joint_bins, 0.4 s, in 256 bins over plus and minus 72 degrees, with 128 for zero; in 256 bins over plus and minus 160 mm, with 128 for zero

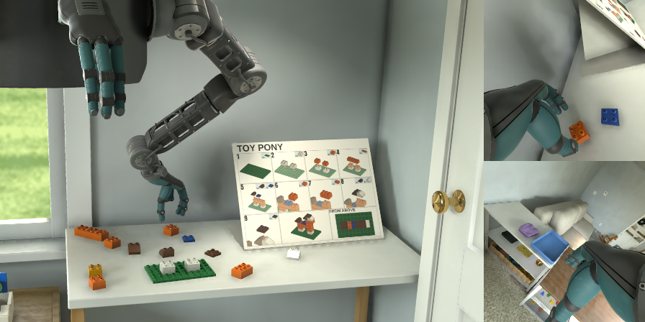R joints 95 28 -78 88 -118 86 -121, 632 -72 1355, 0 0 -100, 100 0 0, 96, tips 15 -12 123, 21 106 124, 4 106 125, -13 107 122. L joints -48 49 -76 97 -21 -79 -142, -290 341 839, 0 0 -100, 45 -89 0, 56, tips 15 -11 124, 23 -82 126, 6 -82 125, -10 -40 66. Torso joints 635. Base. Camera 1579 -300 1535, -88 40 -26, 41 91 3

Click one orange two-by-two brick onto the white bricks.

128 128 128 128 128 128 128 255 128 128 128 128 128 128 128 128 128 128 128 128 130 125 128 124 129 129 126 150 128 128 128 128 128 128 128 128 128 128 128 128 128 128 128 128
